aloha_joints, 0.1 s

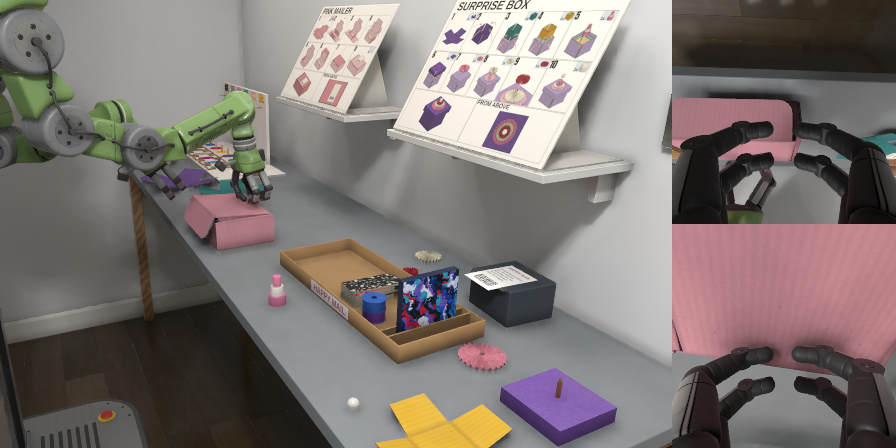R joints -24 15 42 48 135 123 58, 574 16 75, 12 2 -99, -23 97 -1, 17, tips 18 -18 130, 18 16 129, -18 18 130, -18 -18 131. L joints -32 -53 55 111 13 -100 -28, 390 94 102, 55 1 -83, -2 100 0, 20, tips 19 18 130, 18 -18 131, -18 -18 130, -18 19 131. Torso joints 712. Base. Camera 93 -1421 533, 43 84 -33, 89 -45 1
[-0.561, -0.933, 0.960, 1.929, 0.230, -1.752, -0.493, 0.16, 0.019, 0.018, 0.130, 0.018, -0.018, 0.131, -0.018, -0.018, 0.130, -0.018, 0.019, 0.131, -0.422, 0.267, 0.738, 0.842, 2.361, 2.149, 1.008, 0.14, 0.018, -0.018, 0.130, 0.018, 0.016, 0.129, -0.018, 0.018, 0.130, -0.018, -0.018, 0.131, 0.712, 0.000, 0.000, 0.000]

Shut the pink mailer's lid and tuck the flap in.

[-0.560, -0.935, 0.956, 1.934, 0.222, -1.745, -0.497, 0.16, 0.018, 0.018, 0.131, 0.018, -0.019, 0.131, -0.018, -0.018, 0.131, -0.018, 0.018, 0.131, -0.427, 0.260, 0.732, 0.848, 2.362, 2.134, 1.019, 0.22, 0.018, -0.018, 0.131, 0.018, 0.025, 0.136, -0.018, 0.019, 0.130, -0.018, -0.018, 0.131, 0.712, 0.000, 0.000, 0.000]
